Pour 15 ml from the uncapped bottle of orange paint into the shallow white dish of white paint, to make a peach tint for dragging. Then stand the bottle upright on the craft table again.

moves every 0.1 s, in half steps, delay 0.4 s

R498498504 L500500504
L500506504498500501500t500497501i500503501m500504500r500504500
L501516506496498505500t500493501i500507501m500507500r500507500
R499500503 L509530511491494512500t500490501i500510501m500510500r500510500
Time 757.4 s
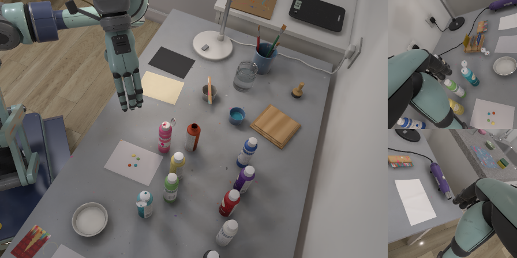C556 R385674292500600500536500407096t515488623i521606624m504606625r487607622e293640318 L475659381500600499465501594096t515512623i521394624m504394625r487393622e469669463

L522544517487490517500t500494500i500505500m500510500r500510500
L541550524483488522500t500495500i500504500m500505500r500505500
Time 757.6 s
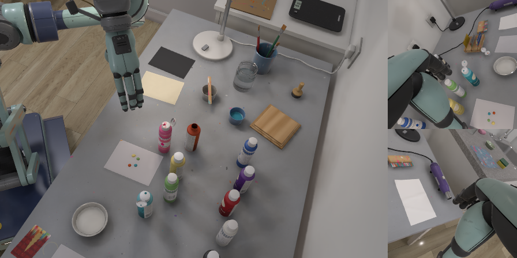C556 R385674292500600500536500407096t515488623i521606624m504606625r487607622e293640318 L476660381500600499465501594096t515512623i521395624m504395625r487394622e469670463

L556550534481486526500t500498500i500501500m500501500r500503500
L569546540482486528500t500487501i500508501m500502500
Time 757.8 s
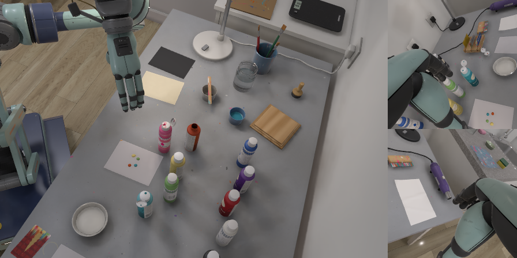C556 R385674292500600500536500407096t515488623i521606624m504606625r487607622e293640318 L476663381496600496463502593089t515505624i521402626m504401625r488400622e469675463

L576542545481486526500t500498500i500501500m500502500
L585538547481486526500t500497500i500501500r500501500
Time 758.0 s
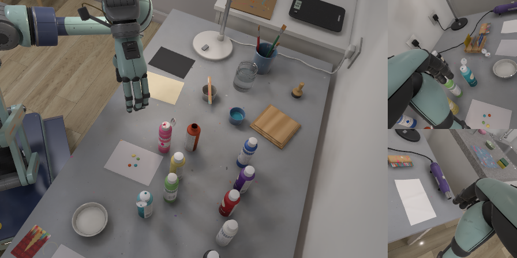C556 R385674292500600500536500407096t515488623i521606624m504606625r487607622e293640318 L480668383488599489458505591082t515502624i521404625m504406625r488406622e468686462

L589538546481486526500t500504499e493520500
L590536544481486526500
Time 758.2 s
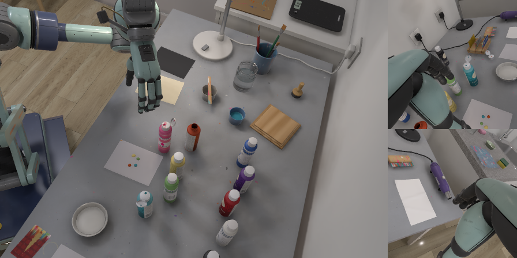C556 R385674292500600500536500407096t515488623i521606624m504606625r487607622e293640318 L487674387478596481453507588077t515499625i521406626m504406625r488406622e465696461

L590538544481486526500
L589540539482486525500t500501500
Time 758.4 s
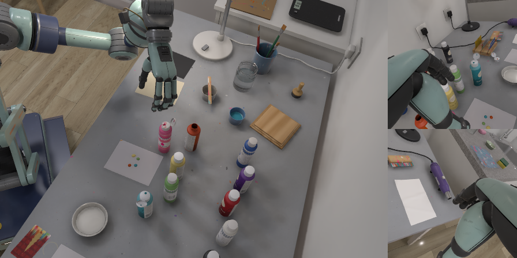C556 R385674292500600500536500407096t515488623i521606624m504606625r487607622e293640318 L496678392470591473448508585074t515496625i521408626m504408625r488407622e463701460

L587546536482486525500
L579550529481486526500
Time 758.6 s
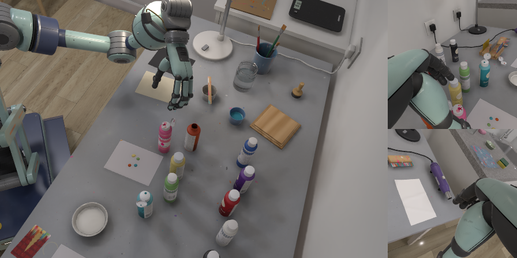C556 R385674292500600500536500407096t515488623i521606624m504606625r487607622e293640318 L506682396463586464443509581075t515498624i521407626m504408625r488407622e463703461

L571554525481484526500
L560558517481484526500
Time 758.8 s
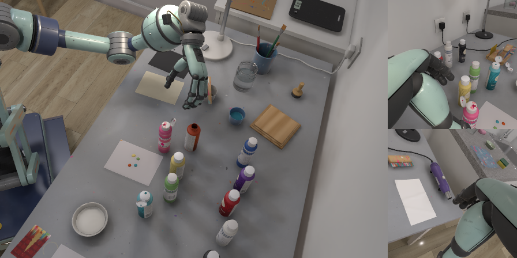C556 R385674292500600500536500407096t515488623i521606624m504606625r487607622e293640318 L515687400456579457438508578076t515498624i521407626m504408625r488407622e463703460

L546560510481484526500
L532560502481486523500
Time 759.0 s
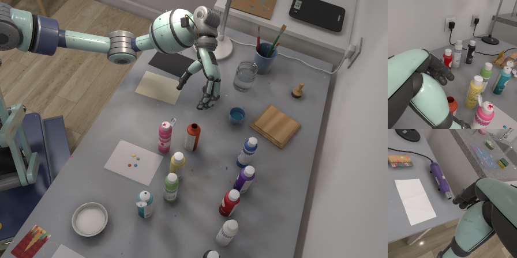C556 R385674292500600500536500407096t515488623i521606624m504606625r487607622e293640318 L524692402451571449433507574076t515499624i521407626m504408625r488407622e464702459

L516558495483488522500
L503546493485490518500
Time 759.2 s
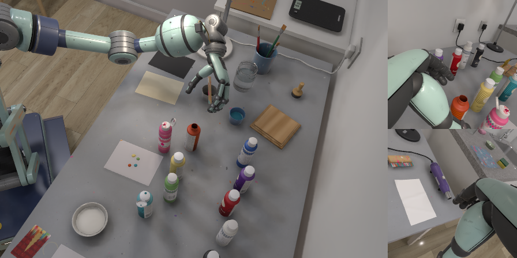C556 R385674292500600500536500407096t515488623i521606624m504606625r487607622e293640318 L530698404447561441429505570076t515499624i521407626m504408625r488407622e464701458

L497530495491492512500
L495512499496496505500
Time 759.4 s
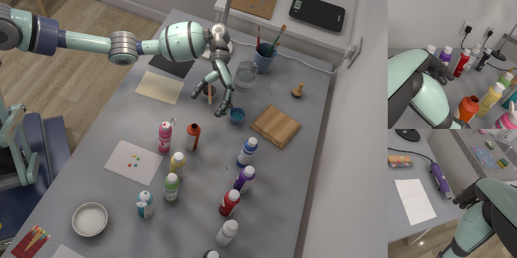C556 R385674292500600500536500407096t515488623i521606624m504606625r487607622e293640318 L534704404445552434425503566076t515499624i521407626m504408625r488407622e465701456

L496504500499498503500
hold
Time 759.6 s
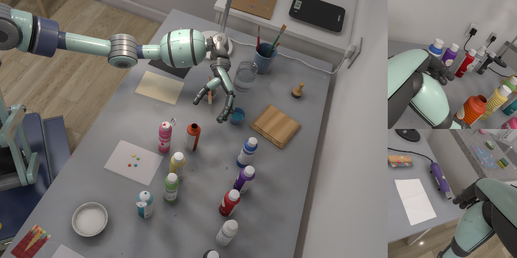C556 R385674292500600500536500407096t515488623i521606624m504606625r487607622e293640318 L535710403444544430422501563076t515499624i521407626m504408625r488407622e464704455

L497498502
Lt500498500i500499500
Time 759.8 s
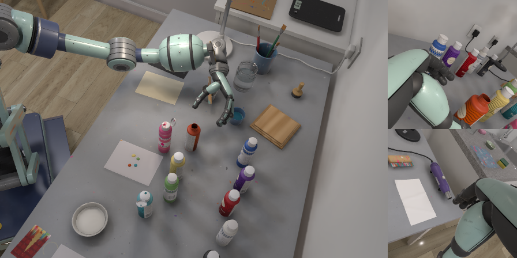C556 R385674292500600500536500407096t515488623i521606624m504606625r487607622e293640318 L535712402444541428421500561076t515499624i521407626m504408625r488407622e463706455

L492502498t500495500i500502500m500504500r500504500
L487508489t500494500i500506500m500507500r500507500
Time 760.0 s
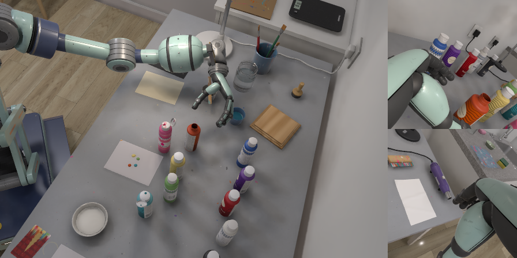C556 R385674292500600500536500407096t515488623i521606624m504606625r487607622e293640318 L535712402444541428421500561076t515499624i521407626m504408625r488407622e463706455

L478516476t500494500i500509500m500505500r500505500
L471522464t500495500i500508500m500505500r500505500
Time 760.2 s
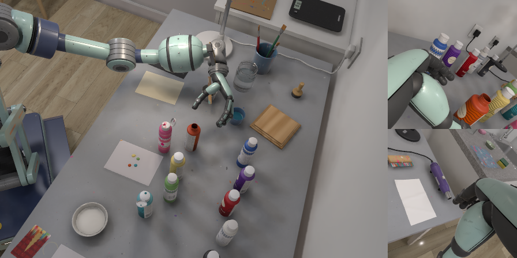C556 R385674292500600500536500407096t515488623i521606624m504606625r487607622e293640318 L535712402444541428421500561076t515498624i521407626m504408625r488407622e463706455

L468524459t500495500i500503500m500505500r500505500
L468522463t500499500i500499500m500501500r500504500
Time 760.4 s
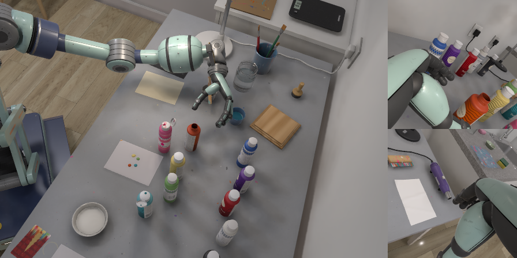C556 R385674292500600500536500407096t515488623i521606624m504606625r487607622e293640318 L534712401444541428421500561069t515495624i521410626m504411625r488411622e462708454

L474516473t500490500i500504500m500502500
L482510483t500499500i500501500
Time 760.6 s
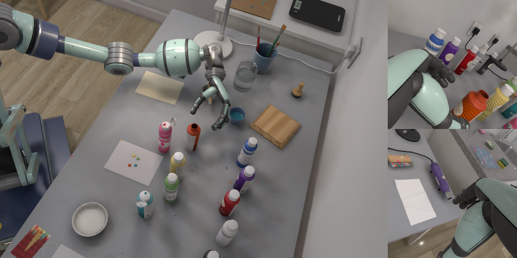C556 R385674292500600500536500407096t515488623i521606624m504606625r487607622e293640318 L531715397444541428421500561062t515492624i521416626m504414625r488413622e460713453

L490504492t500496500i500502500m500502500
Lt500504500m500501500
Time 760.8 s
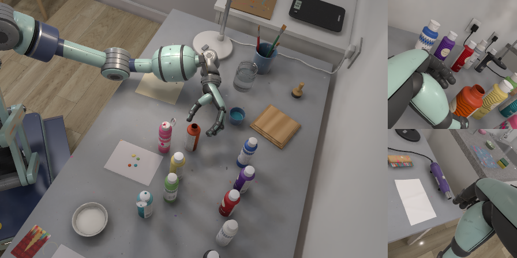C556 R385674292500600500536500407096t515488623i521606624m504606625r487607622e293640318 L528717393445541428421500561058t515489624i521416626m504417625r488417622e457717452

hold
hold
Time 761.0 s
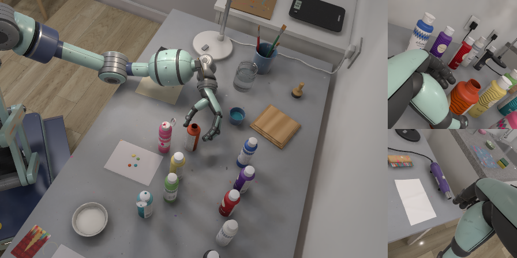C556 R385674292500600500536500407096t515488623i521606624m504606625r487607622e293640318 L526719390445541428421500561052t515485624i521418626m504417625r488417622e456719452

Lt500501500
hold
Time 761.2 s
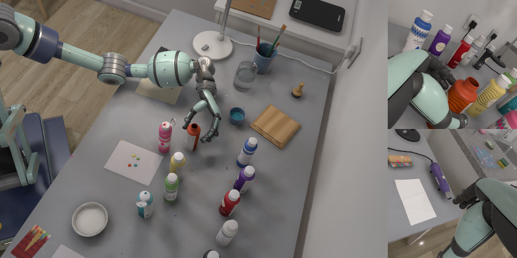C556 R385674292500600500536500407096t515488623i521606624m504606625r487607622e293640318 L526719390444541428421500561053t515486624i521418626m504418625r488417622e455720451

hold
L497496502
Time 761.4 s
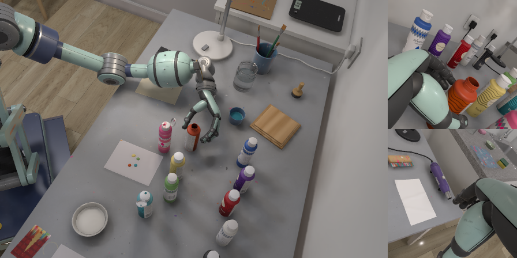C556 R385674292500600500536500407096t515488623i521606624m504606625r487607622e293640318 L526719390444541428421500561055t515488624i521418626m504418625r488417622e455720451

hold
hold
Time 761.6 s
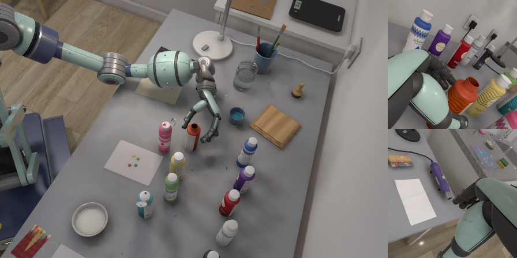C556 R385674292500600500536500407096t515488623i521606624m504606625r487607622e293640318 L526719390444541428421500561055t515488624i521418626m504418625r488417622e455720451

Lt500499500
L497500502t500496500i500504500m500504500r500504500
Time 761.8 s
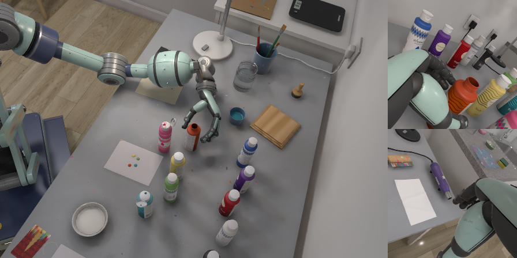C556 R385674292500600500536500407096t515488623i521606624m504606625r487607622e293640318 L526719390444541428421500561055t515488624i521418626m504418625r488417622e455720451

L496500500t500495500i500505500m500505500r500505500
L495500499t500495500i500505500m500505500r500505500
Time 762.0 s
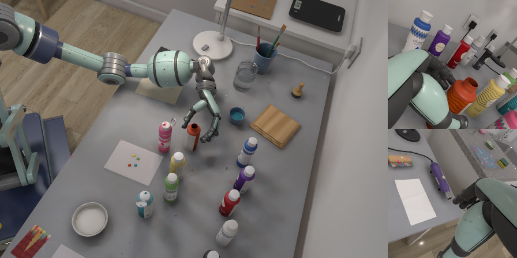C556 R385674292500600500536500407096t515488623i521606624m504606625r487607622e293640318 L526719390444541428421500561055t515488624i521418626m504418625r488417622e455720451

L495500499t500496500i500506500m500505500r500505500e502496496
Lt500496500i500506500m500505500r500505500
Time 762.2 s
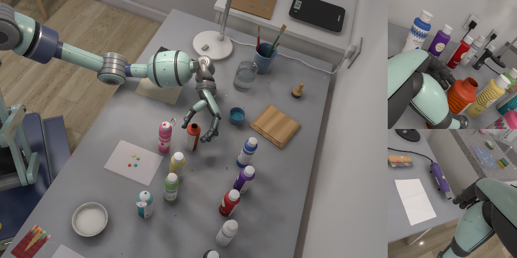C556 R385674292500600500536500407096t515488623i521606624m504606625r487607622e293640318 L526719390444541428421500561053t515487624i521419626m504419625r488418622e455720451

Lt500496500i500507500m500505500r500505500
Lt500496500i500507500m500505500r500505500
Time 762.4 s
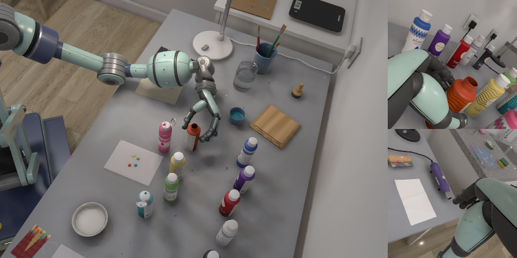C556 R385674292500600500536500407096t515488623i521606624m504606625r487607622e293640318 L525719390444541428421500561046t515484624i521423626m504423625r488422622e455720451

Lt500501500i500502499m500505500r500505500
Lt500497500i500504499m500501500r500506500
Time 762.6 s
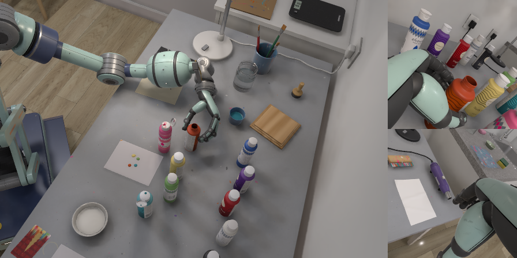C556 R385674292500600500536500407096t515488623i521606624m504606625r487607622e293640318 L525719389445541428421500561041t515482624i521426626m504426625r488425622e455720452

Lt500489498i500507498m500501499r500505500
Lt501481496i500509498m500502498
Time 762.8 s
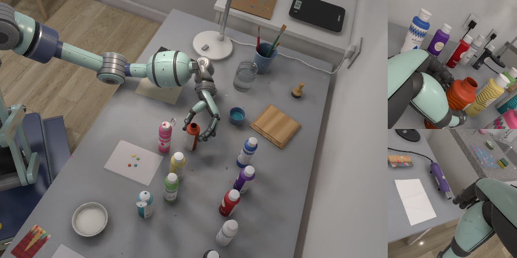C556 R385674292500600500536500407096t515488623i521606624m504606625r487607622e293640318 L525719389444541428421500561037t515481624i521429626m504428626r488428622e455720452

Lt501481496i500510498m500504499
Li499511497m500505498r500503499
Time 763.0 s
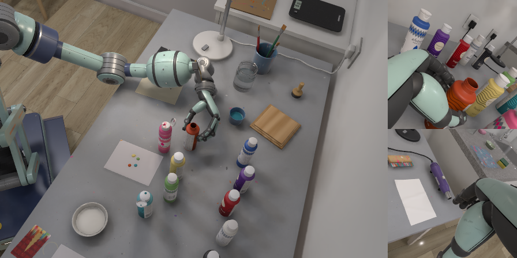C556 R385674292500600500536500407096t515488623i521606624m504606625r487607622e293640318 L525719389444541428421500561038t515482625i521430625m504430626r488431622e455720452

L498484501m500505499
L501466502i499512497
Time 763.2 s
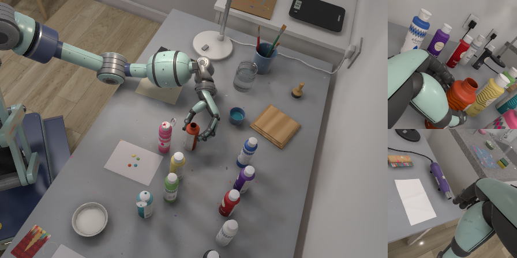C556 R385674292500600500536500407096t515488623i521606624m504606625r487607622e293640318 L525719389444541428421500561035t515480624i521430625m504429625r488433622e455720452

L503436501
L502412499
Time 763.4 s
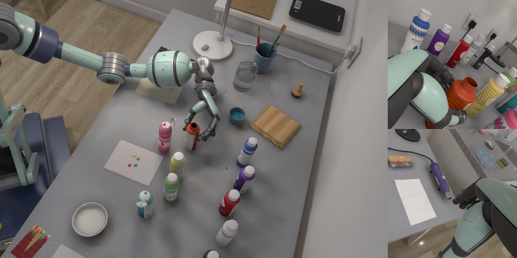C556 R385674292500600500536500407096t515488623i521606624m504606625r487607622e293640318 L525719389444541428421500561035t516479624i521430626m504429625r488433622e455720452

L500398496
L498394492
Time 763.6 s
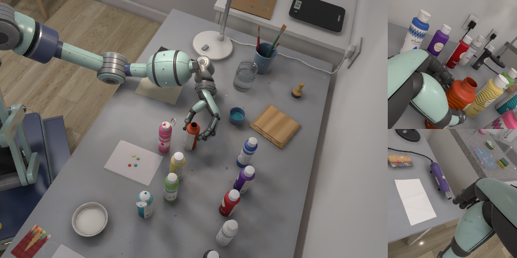C556 R385674292500600500536500407096t515488623i521606624m504606625r487607622e293640318 L525716389444541428421500561035t516480624i520430625m504430625r487434621e456719452

L493394488
L487398482
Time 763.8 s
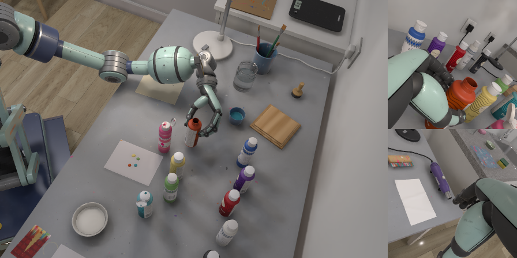C556 R385674292500600500536500407096t515488623i521606624m504606625r487607622e293640318 L526707389444541428421500561035t516480624i520430625m504430625r487434621e458716452

L473404472499500498500
L458414462502502496500
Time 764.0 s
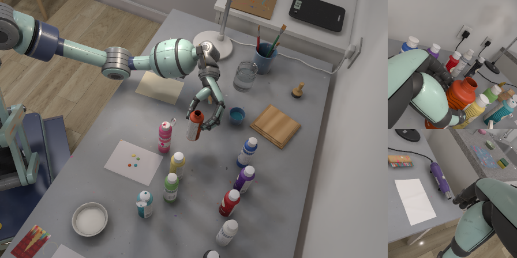C556 R385674292500600500536500407096t515488623i521606624m504606625r487607622e293640318 L526696388444541428421500561035t516480624i520431625m504430625r487434621e461711452

L442432451508504490500
L430450442515506482500
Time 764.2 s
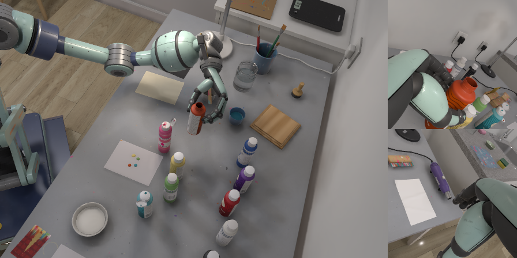C556 R385674292500600500536500407096t515488623i521606624m504606625r487607622e293640318 L525685386444541428421500561035t516480624i520431625m504430625r487434621e463707452

L420476438520506479500
L418496438520506476500
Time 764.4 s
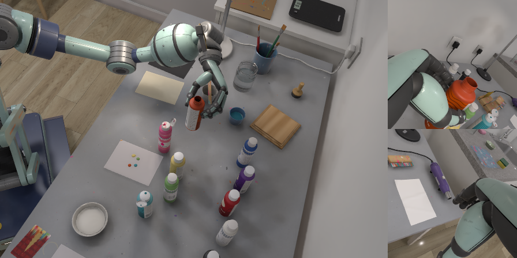C556 R385674292500600500536500407096t515488623i521606624m504606625r487607622e293640318 L521676382445543429421500561035t516480624i520431625m504430625r487434621e464704451

L415514437522508475500e505486501
L416524439521508473500
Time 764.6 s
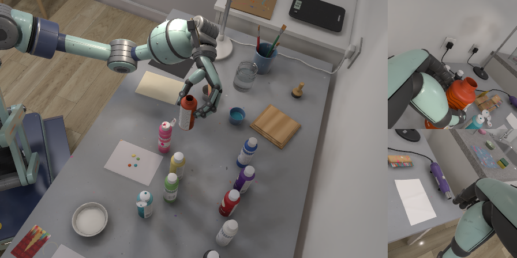C556 R385674292500600500536500407096t515488623i521606624m504606625r487607622e293640318 L514671375446550432422502563035t516480624i520431625m504430625r487434621e465702451

L420536441521506473500
L422542445521506473500
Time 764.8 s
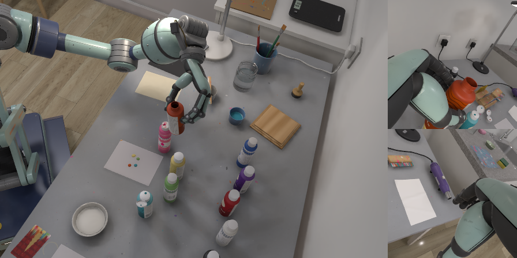C556 R385674292500600500536500407096t515488623i521606624m504606625r487607622e293640318 L505670368450560438424503565035t516480624i520431625m504430625r487434621e465702451

L426550447520506476500
L429556449520504476500
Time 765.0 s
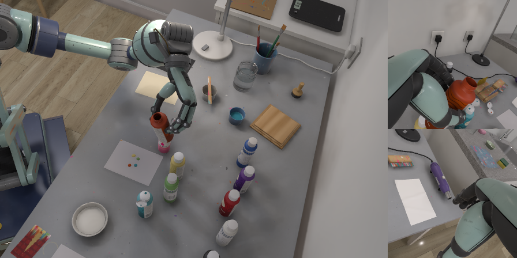C556 R385674292500600500536500407096t515488623i521606624m504606625r487607622e293640318 L497673362455570445426505567035t516480624i520431625m504430625r487434621e466701452

L433560452518504475500
L437564454518504475500
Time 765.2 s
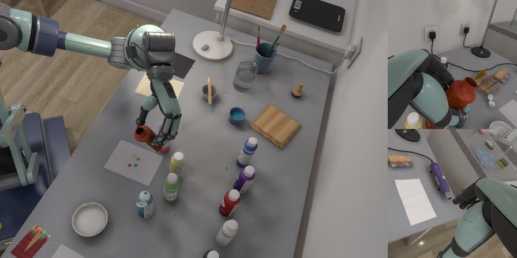C556 R385674292500600500536500407096t515488623i521606624m504606625r487607622e293640318 L489678355462579452428507569035t516480624i520431625m504430625r487434621e466700452

L442568455517504478500
L449572454516502476500
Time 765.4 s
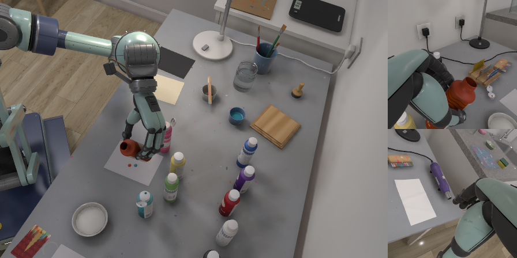C556 R385674292500600500536500407096t515488623i521606624m504606625r487607622e293640318 L482684349468586459430508571035t516480624i520431625m504430625r487434621e467697452

L454572455514502477500
L463566462512502481500
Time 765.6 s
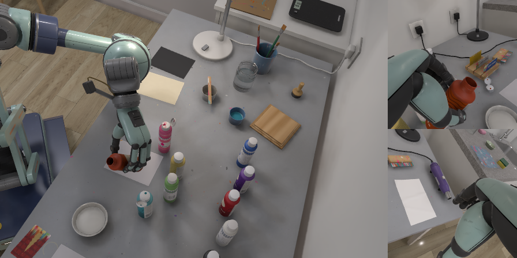C556 R385674292500600500536500407096t515488623i521606624m504606625r487607622e293640318 L475692344476591466432509573035t516480624i520431625m504430625r487434621e468695450

L474550473509500488500
L484532486505500492500
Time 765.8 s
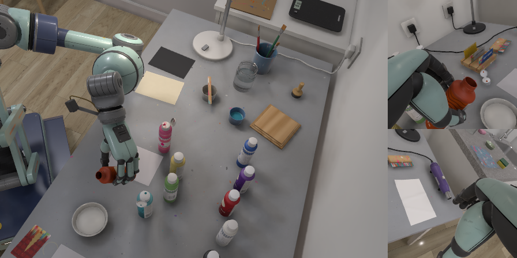C556 R385674292500600500536500407096t515488623i521606624m504606625r487607622e293640318 L470700338484595472433510574035t516480624i520431625m504430625r487434621e468695446

L493514497
hold
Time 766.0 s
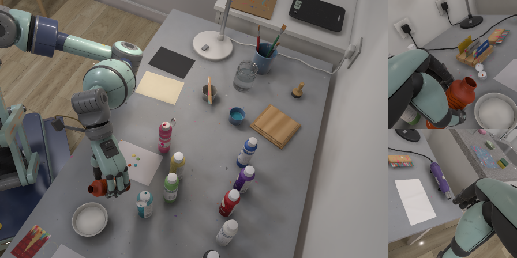C556 R385674292500600500536500407096t515488623i521606624m504606625r487607622e293640318 L466707334491597477435512575035t516480624i520430625m504430625r488434621e467699440

hold
hold
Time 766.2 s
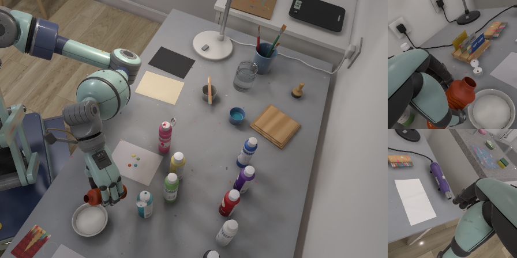C556 R385674292500600500536500407096t515488623i521606624m504606625r487607622e293640318 L464711332494598479435512575035t516480624i521430625m504430625r488434621e467701437

hold
hold
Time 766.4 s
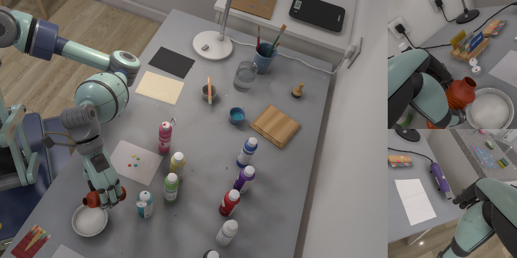C556 R385674292500600500536500407096t515488623i521606624m504606625r487607622e293640318 L464712331494598479435512575035t516480624i521430625m504430625r488434621e466702437

L501500506
hold
